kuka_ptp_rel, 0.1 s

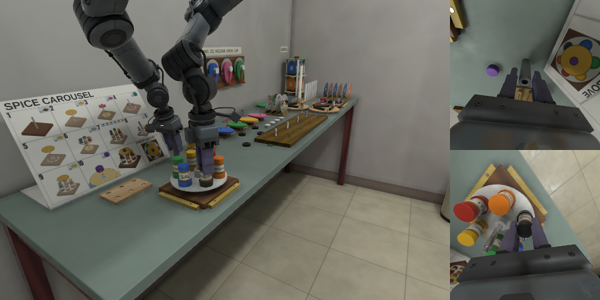R joints 63 -5 -124 102 -64 -32 138, 175 28 874, 0 0 -100, -87 50 0, 28. L joints 54 -8 -95 44 -52 -14 44, 445 -121 835, 0 -26 -97, 100 0 0, 32. Torso joints 592. Base. Camera -257 527 1164, 55 -76 -35, -81 -58 -3

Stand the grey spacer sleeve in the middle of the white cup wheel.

R: GRIP(40.1)
L: GRIP(0.2)
